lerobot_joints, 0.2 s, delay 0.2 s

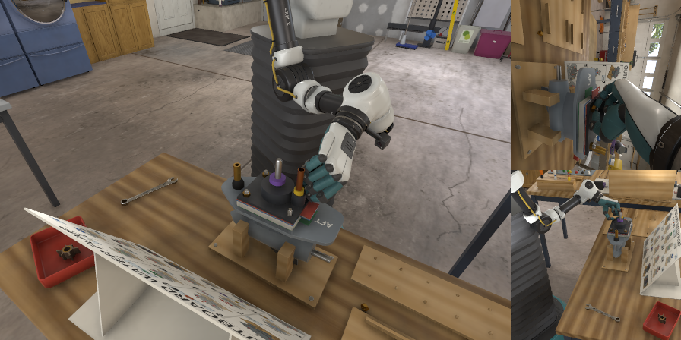R joints 15 -4 85 -56 -79 9, 460 -356 198, -31 -65 -70, 91 -42 0, 0, tips 15 35 105, 19 58 108, 7 43 68, -10 40 60, -21 39 55. Torso joints 450. Base. Camera 781 -631 562, -70 38 -61, 47 88 1
{"j1.pos": 15.2, "j2.pos": -3.8, "j3.pos": 85.4, "j4.pos": -56.0, "j5.pos": -79.1, "j6.pos": 9.4, "grip.pos": 0, "thumb_x.pos": 15.3, "thumb_y.pos": 35.5, "thumb_z.pos": 105.4, "index_x.pos": 19.1, "index_y.pos": 58.1, "index_z.pos": 107.9, "middle_x.pos": 6.6, "middle_y.pos": 43.3, "middle_z.pos": 67.5, "ring_x.pos": -10.0, "ring_y.pos": 39.7, "ring_z.pos": 60.2, "little_x.pos": -21.1, "little_y.pos": 39.4, "little_z.pos": 54.7, "t1.pos": 449.6, "forward.pos": 0.0, "left.pos": 0.0, "turn_left.pos": 0.0}

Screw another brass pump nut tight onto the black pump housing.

{"j1.pos": 7.0, "j2.pos": -1.5, "j3.pos": 97.7, "j4.pos": -43.8, "j5.pos": -66.6, "j6.pos": -8.2, "grip.pos": 7, "thumb_x.pos": 15.2, "thumb_y.pos": 31.8, "thumb_z.pos": 105.8, "index_x.pos": 18.9, "index_y.pos": 63.1, "index_z.pos": 107.6, "middle_x.pos": 6.6, "middle_y.pos": 43.3, "middle_z.pos": 69.4, "ring_x.pos": -10.0, "ring_y.pos": 39.7, "ring_z.pos": 61.8, "little_x.pos": -20.8, "little_y.pos": 39.4, "little_z.pos": 56.1, "t1.pos": 449.6, "forward.pos": 0.0, "left.pos": 0.1, "turn_left.pos": 0.0}
